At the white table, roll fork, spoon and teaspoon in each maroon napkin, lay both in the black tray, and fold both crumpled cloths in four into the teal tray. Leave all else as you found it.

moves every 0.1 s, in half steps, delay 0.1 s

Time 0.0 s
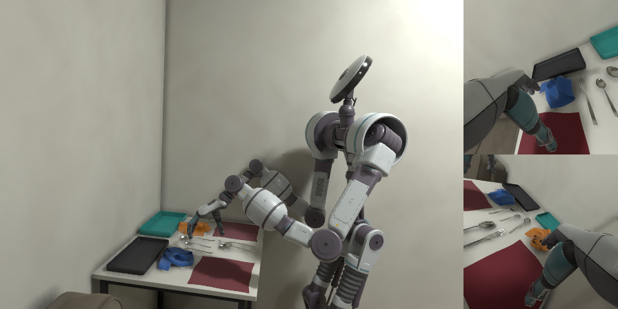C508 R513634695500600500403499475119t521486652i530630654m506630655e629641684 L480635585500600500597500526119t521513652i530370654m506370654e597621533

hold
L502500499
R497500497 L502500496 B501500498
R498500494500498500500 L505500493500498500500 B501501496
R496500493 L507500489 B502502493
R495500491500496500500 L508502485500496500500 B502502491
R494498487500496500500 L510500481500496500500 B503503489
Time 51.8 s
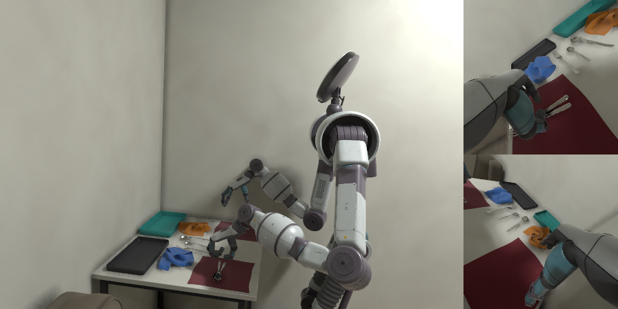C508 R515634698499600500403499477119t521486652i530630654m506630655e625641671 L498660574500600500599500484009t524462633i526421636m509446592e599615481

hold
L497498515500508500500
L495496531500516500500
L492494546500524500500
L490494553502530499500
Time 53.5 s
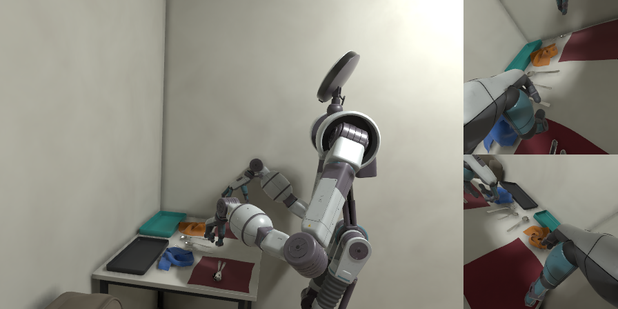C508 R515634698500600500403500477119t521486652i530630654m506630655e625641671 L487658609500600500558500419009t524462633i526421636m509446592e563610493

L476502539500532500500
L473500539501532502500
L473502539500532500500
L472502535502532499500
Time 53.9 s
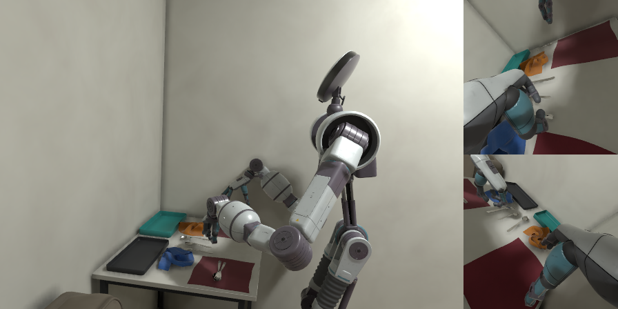C508 R515634698500600500403500477119t521486652i530630654m506630655e625641671 L482658617500600500538500407009t524462633i526421636m509446592e552607500

L473502536502532499500
L470504533500532500500
L472506532500532500500
L471506530500532500500
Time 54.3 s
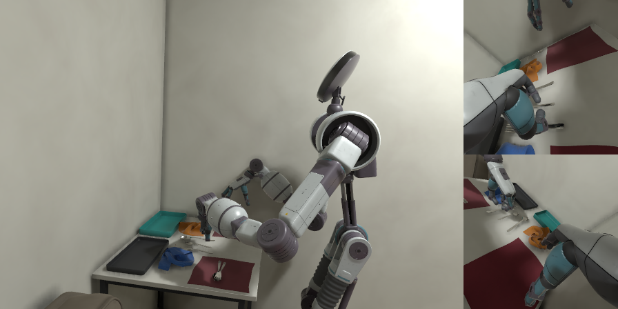C508 R515634698500600500403500477119t521486652i530630654m506630655e625641671 L476659625500600500515500401009t524462633i526421636m509446592e542605509

L474516528500532500500
L475522524500528500500
L479524518500522500500
L482518513500516500500
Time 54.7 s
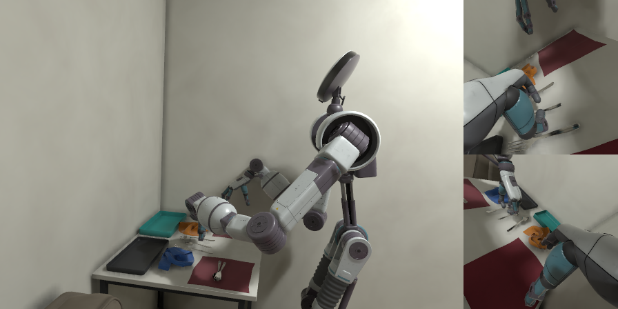C508 R515634698500600500403500477119t521486652i530630654m506630655e625641671 L471662630500600500493500400009t524462633i526421636m509446592e536604518

L491510505
L498504501500502500500
hold
hold
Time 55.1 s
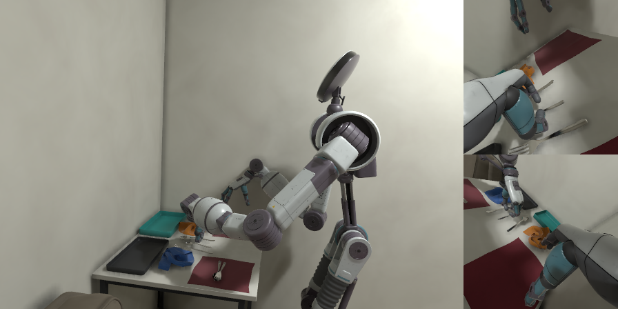C508 R515634698499600500403499477119t521486652i530630654m506630655e625641671 L469664631500600500487500401009t524462633i526421636m509446592e535604521

L510522499500502500500
L519542497500504500500
L516544497
L503528497
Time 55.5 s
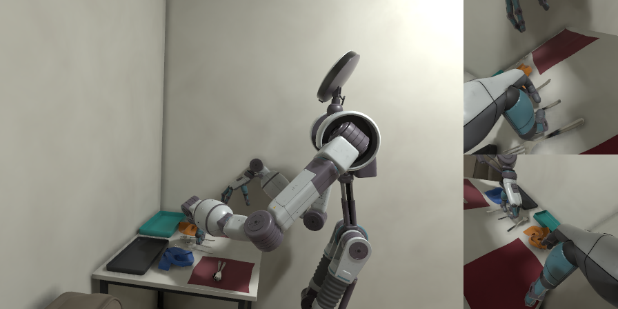C508 R515634698500600500403500477119t521486652i530630654m506630655e626641671 L472670631500600500486500401009t524462633i526421636m509446592e537606521

L499512498
hold
L500500500
Lt500497500i501504500
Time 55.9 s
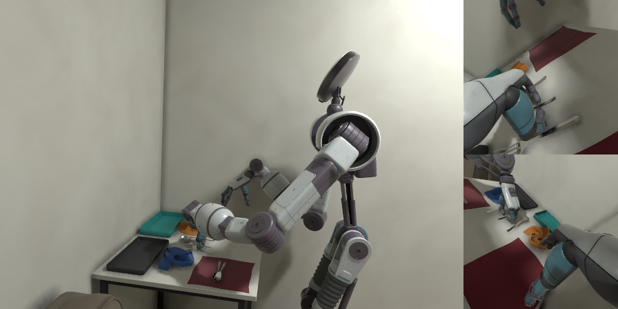C508 R515634698499600500403499477119t521486652i530630654m506630655e625641671 L471672631500600500486500401009t524462633i526421636m509446592e537606521

Lt500496500i501505500
Lt500496500i501505500
Lt500497500i501505500
Lt499497500i500505500
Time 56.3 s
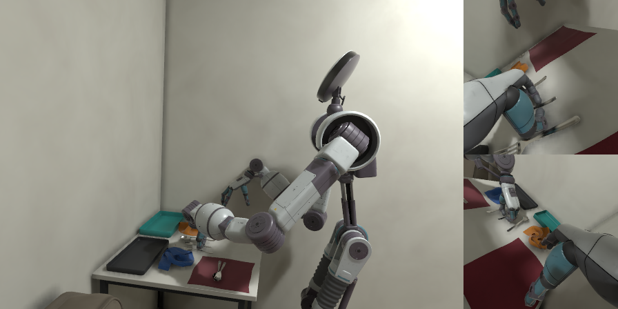C508 R515634698499600500403499477119t521486652i530630654m506630655e625641671 L471672631500600500486500401002t524458633i527427636m509446592e537606521

Li500505500
Lt500496500i500505500
Lt501496500i501505500
Lt500496500
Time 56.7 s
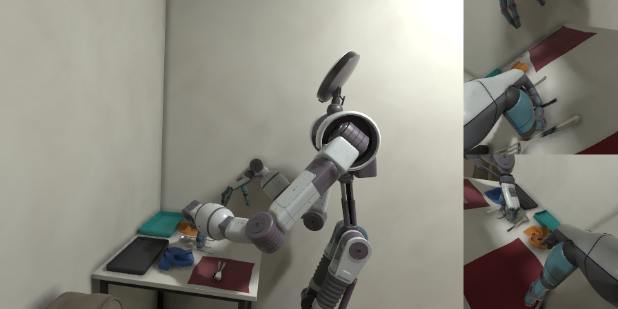C508 R515634698499600500403499477119t521486652i530630654m506630655e625641671 L471672631500600500486500401000t524455634i527432636m509446592e537606521

Lt500500499i500501499
Lt500498498i500503498m500500497
Lm500501496
Lt501497499i501503499
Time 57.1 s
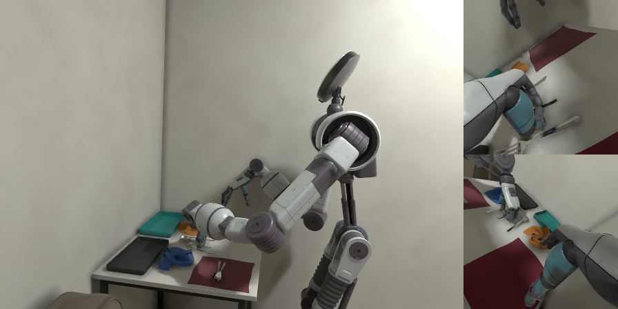C508 R515634698499600500403499477119t521486652i530630654m506630655e625641671 L471672631500600500486500401000t524454633i528433635m509446590e537606521

Lm500500496
Lm500500496
Lm500500496
Lm500500497
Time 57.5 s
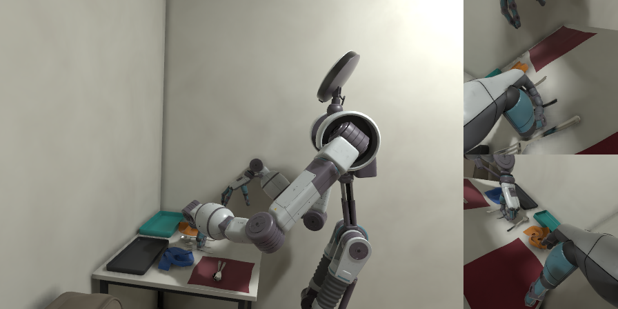C508 R515634698499600500403499477119t521486652i530630654m506630655e625641671 L471672631500600500486500401000t524454633i528434636m509446585e537606521

L500498500
L500492500
L500486500
L500480500
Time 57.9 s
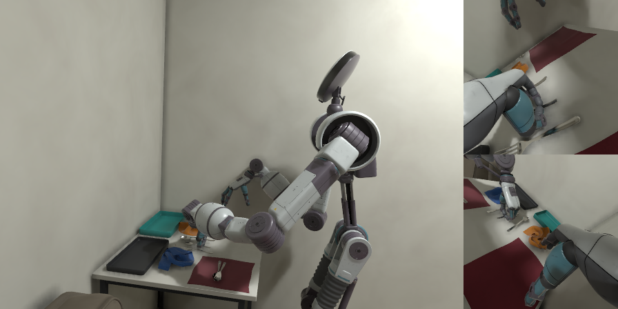C508 R515634698499600500403499477119t521486652i530630654m506630655e625641671 L471670631500600500486500401000t524454633i528434636m509446584e537606521

L500480500
L500482500
L498484501
L498482501
